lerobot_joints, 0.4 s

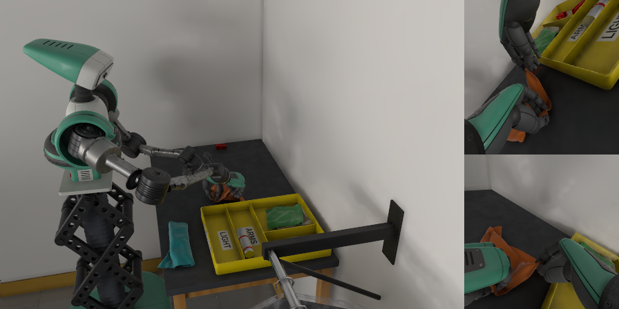R joints 69 46 -90 93 57 -32 50, 544 -88 73, -3 33 -94, 96 26 6, 0, tips 16 49 122, 22 58 127, 5 43 124, -13 47 122, -28 49 109. L joints 24 12 -47 96 6 -69 30, 470 -25 16, 2 0 -100, -94 34 -2, 6, tips 15 -36 125, 21 -59 126, 4 -56 125, -13 -52 122, -27 -60 109. Torso joints 346. Base. Camera 246 -1619 1069, 17 87 -47, 98 -20 -3
{"right_j1.pos": 69.2, "right_j2.pos": 46.3, "right_j3.pos": -90.0, "right_j4.pos": 93.0, "right_j5.pos": 57.1, "right_j6.pos": -32.0, "right_j7.pos": 50.4, "right_grip.pos": 0, "right_thumb_x.pos": 15.9, "right_thumb_y.pos": 49.1, "right_thumb_z.pos": 122.1, "right_index_x.pos": 22.4, "right_index_y.pos": 58.1, "right_index_z.pos": 126.5, "right_middle_x.pos": 4.8, "right_middle_y.pos": 43.1, "right_middle_z.pos": 123.7, "right_ring_x.pos": -12.6, "right_ring_y.pos": 47.3, "right_ring_z.pos": 122.0, "right_little_x.pos": -28.0, "right_little_y.pos": 49.0, "right_little_z.pos": 109.3, "left_j1.pos": 24.3, "left_j2.pos": 12.2, "left_j3.pos": -47.3, "left_j4.pos": 96.1, "left_j5.pos": 5.7, "left_j6.pos": -69.0, "left_j7.pos": 30.5, "left_grip.pos": 6, "left_thumb_x.pos": 14.9, "left_thumb_y.pos": -36.1, "left_thumb_z.pos": 124.5, "left_index_x.pos": 21.3, "left_index_y.pos": -58.8, "left_index_z.pos": 126.3, "left_middle_x.pos": 3.7, "left_middle_y.pos": -55.6, "left_middle_z.pos": 125.4, "left_ring_x.pos": -12.8, "left_ring_y.pos": -52.5, "left_ring_z.pos": 122.2, "left_little_x.pos": -27.3, "left_little_y.pos": -59.7, "left_little_z.pos": 108.8, "t1.pos": 345.6, "forward.pos": 0.0, "left.pos": 0.0, "turn_left.pos": 0.0}

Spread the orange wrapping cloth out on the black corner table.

{"right_j1.pos": 69.3, "right_j2.pos": 46.3, "right_j3.pos": -90.0, "right_j4.pos": 92.9, "right_j5.pos": 57.3, "right_j6.pos": -32.0, "right_j7.pos": 50.2, "right_grip.pos": 0, "right_thumb_x.pos": 16.9, "right_thumb_y.pos": 57.0, "right_thumb_z.pos": 119.1, "right_index_x.pos": 20.4, "right_index_y.pos": 47.1, "right_index_z.pos": 122.5, "right_middle_x.pos": 4.9, "right_middle_y.pos": 42.8, "right_middle_z.pos": 123.5, "right_ring_x.pos": -12.6, "right_ring_y.pos": 47.8, "right_ring_z.pos": 122.0, "right_little_x.pos": -27.9, "right_little_y.pos": 49.3, "right_little_z.pos": 109.3, "left_j1.pos": 24.6, "left_j2.pos": 11.7, "left_j3.pos": -47.4, "left_j4.pos": 94.8, "left_j5.pos": 5.8, "left_j6.pos": -68.7, "left_j7.pos": 30.3, "left_grip.pos": 0, "left_thumb_x.pos": 14.9, "left_thumb_y.pos": -43.5, "left_thumb_z.pos": 124.5, "left_index_x.pos": 21.3, "left_index_y.pos": -55.0, "left_index_z.pos": 125.5, "left_middle_x.pos": 3.7, "left_middle_y.pos": -46.5, "left_middle_z.pos": 125.5, "left_ring_x.pos": -12.8, "left_ring_y.pos": -46.5, "left_ring_z.pos": 121.2, "left_little_x.pos": -27.5, "left_little_y.pos": -53.1, "left_little_z.pos": 108.8, "t1.pos": 345.5, "forward.pos": -0.1, "left.pos": 0.1, "turn_left.pos": 0.0}
